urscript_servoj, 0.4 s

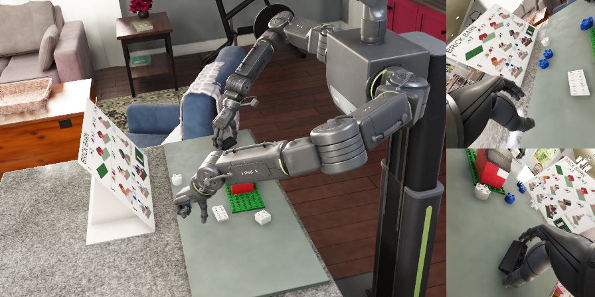R joints 97 83 -126 119 69 -27 9, 426 -305 30, 0 0 -100, 82 57 0, 72, tips 12 -3 104, 20 82 105, 6 82 105, -8 34 55, -18 33 50. L joints 97 41 -116 83 106 -33 -11, 609 161 91, 0 0 -100, -70 72 0, 44, tips 13 -11 105, 20 -67 105, 5 -68 105, -8 -34 55, -18 -33 50. Torso joints 810. Base. Camera 670 1156 853, -13 -86 -50, -97 21 -9
servoj([1.6935, 1.4518, -2.2043, 2.0816, 1.2110, -0.4779, 0.1597]) # right
rq_move(27) # right
set_thumb([0.012, -0.003, 0.104]) # right
set_index([0.020, 0.082, 0.105]) # right
set_middle([0.006, 0.082, 0.105]) # right
set_ring([-0.008, 0.034, 0.055]) # right
set_little([-0.018, 0.033, 0.050]) # right
servoj([1.6933, 0.7184, -2.0276, 1.4547, 1.8424, -0.5681, -0.1971]) # left
rq_move(115) # left
set_thumb([0.013, -0.011, 0.105]) # left
set_index([0.020, -0.067, 0.105]) # left
set_middle([0.005, -0.068, 0.105]) # left
set_ring([-0.008, -0.034, 0.055]) # left
set_little([-0.018, -0.033, 0.050]) # left
set_torso([0.810])
set_base([0.000, 0.000, 0.0000])

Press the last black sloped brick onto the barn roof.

servoj([1.6889, 1.4486, -2.2060, 2.0795, 1.2024, -0.4719, 0.1660]) # right
rq_move(67) # right
set_thumb([0.012, 0.002, 0.104]) # right
set_index([0.020, 0.077, 0.105]) # right
set_middle([0.006, 0.074, 0.105]) # right
set_ring([-0.008, 0.034, 0.056]) # right
set_little([-0.018, 0.032, 0.050]) # right
rq_move(113) # left
set_index([0.020, -0.068, 0.105]) # left
set_middle([0.005, -0.069, 0.106]) # left
set_base([0.000, 0.000, -0.0001])
